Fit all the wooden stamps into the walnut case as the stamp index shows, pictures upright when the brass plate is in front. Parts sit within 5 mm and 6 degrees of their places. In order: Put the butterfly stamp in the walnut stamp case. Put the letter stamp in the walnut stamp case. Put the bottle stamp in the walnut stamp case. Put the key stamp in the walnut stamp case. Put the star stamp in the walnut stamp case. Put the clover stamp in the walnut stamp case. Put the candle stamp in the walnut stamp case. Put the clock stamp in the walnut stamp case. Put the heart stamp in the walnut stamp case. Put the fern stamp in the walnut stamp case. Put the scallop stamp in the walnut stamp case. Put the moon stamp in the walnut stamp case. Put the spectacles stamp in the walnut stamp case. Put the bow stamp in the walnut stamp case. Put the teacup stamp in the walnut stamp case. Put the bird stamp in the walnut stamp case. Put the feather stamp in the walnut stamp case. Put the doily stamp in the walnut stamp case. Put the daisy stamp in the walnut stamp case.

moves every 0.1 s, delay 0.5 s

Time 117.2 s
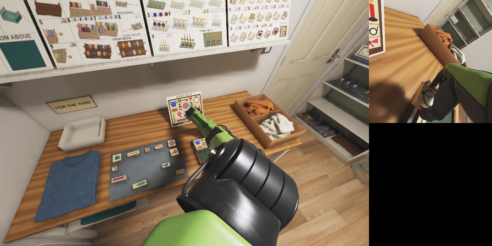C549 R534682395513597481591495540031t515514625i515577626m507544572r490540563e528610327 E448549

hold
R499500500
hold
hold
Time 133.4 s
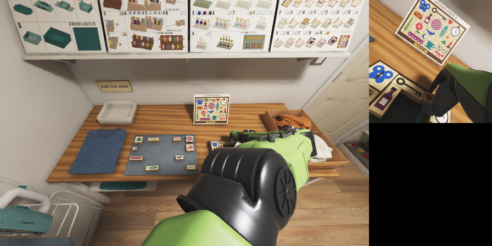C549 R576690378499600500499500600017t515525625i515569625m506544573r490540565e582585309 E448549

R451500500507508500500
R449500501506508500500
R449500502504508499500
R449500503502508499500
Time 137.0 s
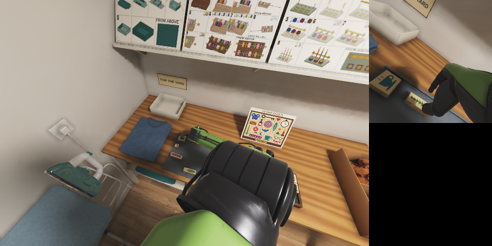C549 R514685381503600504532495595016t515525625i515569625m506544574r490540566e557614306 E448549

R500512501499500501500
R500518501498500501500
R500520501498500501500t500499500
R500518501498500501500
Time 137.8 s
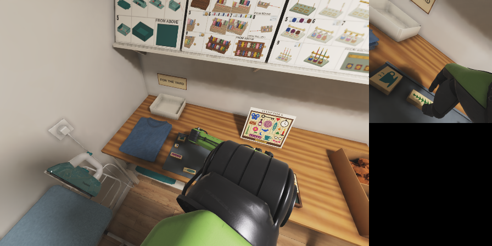C549 R514693382501600501532499595018t515524624i515571625m506544574r490540566e553617306 E448549

hold
Ri499499500
Rt500505500i499495500
Ri500495500
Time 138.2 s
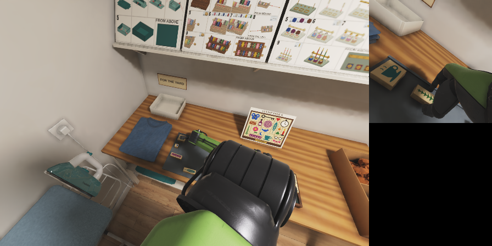C549 R514696382500600500532500595019t515523624i515571625m506544574r490540566e550618305 E448549

Ri500494500
Rt500504500i500494500
Rt500504500i500497500
Rt500501499r500500499
R500494500501500499500t500501499m500500499
R500485500m500500498r500500498
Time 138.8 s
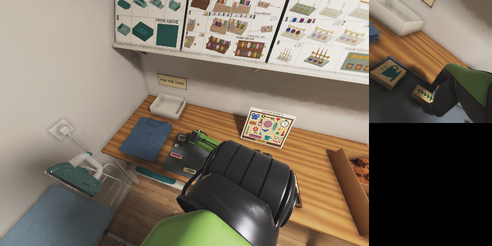C549 R514696382500600500532500595012t515527624i515566626m506544574r490540566e550618305 E448549

R500475498503503499500t500503500i500497499
R500467495503507499500
R499471491501515499500
R499484486499524501500
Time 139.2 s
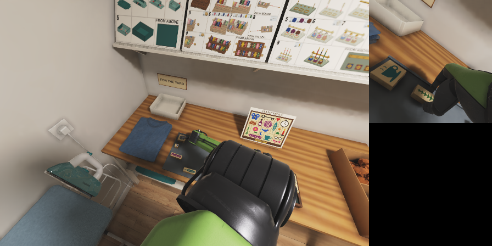C549 R514694382501600501532499595012t515527624i515565626m506544573r490540565e551618305 E448549

R498495483498531503500
R498499482498533502500
R498500481498533501500
R499500481499532500500
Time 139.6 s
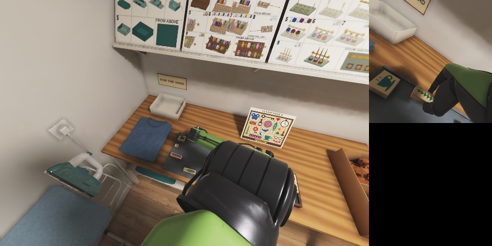C549 R514683380502600503543496590012t515527625i515564626m507544572r490540564e555615307 E448549

R499500482500530499500
R498500484500527499500
R498500486500523498500
R499500488500518498500
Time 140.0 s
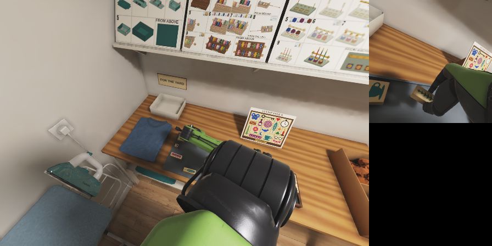C549 R514681372500600501580500561012t515527625i515564626m507544572r490540564e548619306 E448549

R500500492500512498500
hold
hold
hold
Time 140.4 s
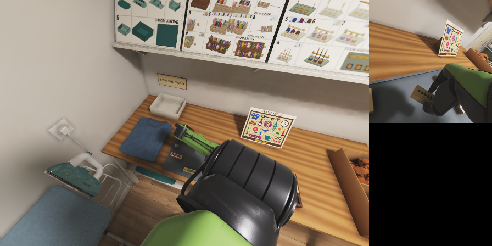C549 R513682365501600501597498524012t515527625i515564626m507544572r490540564e539622306 E448549

B497500496
B491500485
B482500469
B473501455
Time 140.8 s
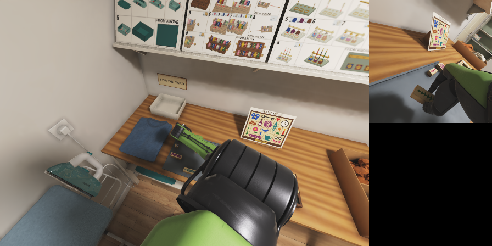C549 R513682363503600501599496513012t515527625i515564626m507544572r490540564e537623306 E448549

B466502443
R503499498 B461502436
B458502432
B457503430
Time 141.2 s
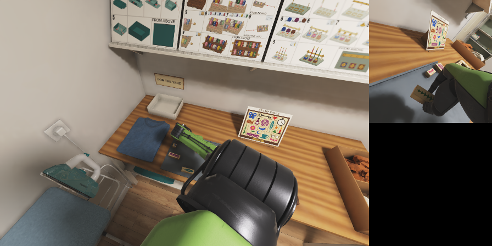C549 R514682363504600501599496513012t515527625i515564626m507544572r490540564e535623307 E448549

B459503430
B462502437
B468502447
B475501458
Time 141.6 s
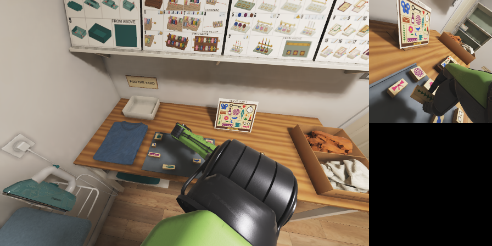C549 R513682363504600501599496514012t515527625i515564626m507544572r490540564e537623306 E448549

B483501472
R497500501 B492500487
R497500501
hold
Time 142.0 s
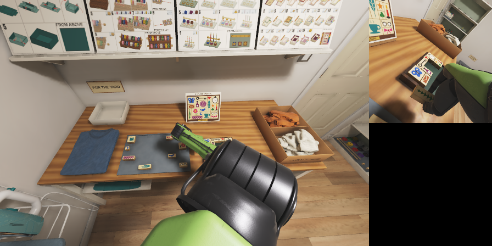C549 R513682363503600501599497514012t515528625i515564626m507544572r490540564e533623308 E448549

hold
hold
hold
hold
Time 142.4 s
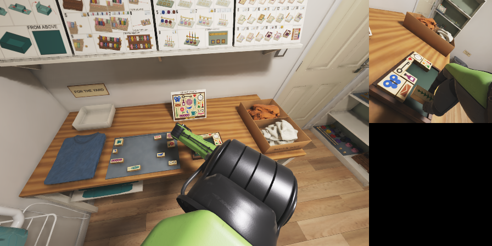C549 R513682363503600501599497514012t515528625i515564626m507544572r490540564e536623307 E448549

hold
R499507500500501501500
R500513499501501502500
R500514498
